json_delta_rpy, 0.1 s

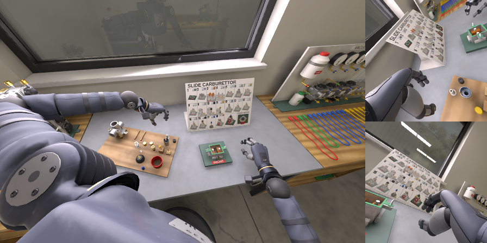R 562 -51 73, 52 49 -70, 64 31 70, 23, tips 15 28 124, 23 65 125, 6 66 125, -10 41 66, -22 39 59. L 436 394 127, 3 -1 -100, -94 33 -3, 52, tips 15 -13 124, 23 -80 126, 6 -80 125, -10 -40 67, -21 -39 60. Base. Head 32 48. Camera 116 43 631, 56 36 -74, 54 -84 0

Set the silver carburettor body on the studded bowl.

{"left": {"position": {"x": -8.7, "y": 17.7, "z": 0.9}, "rotation": {"roll": 0.2, "pitch": 0.0, "yaw": -3.7}}}
